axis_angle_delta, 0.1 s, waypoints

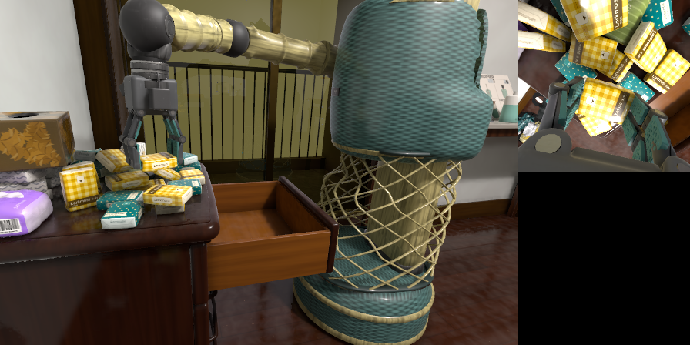R 721 401 744, 3 1 -100, -83 -56 -3, 68. Base. Camera 580 924 872, -12 -95 -29, -99 12 3

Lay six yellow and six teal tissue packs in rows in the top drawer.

position: -2.8 -0.9 -0.2; rotation: -0.05 0.19 -0.98 2.3; gripper: 6.7
base: 0.0 0.0 0.0
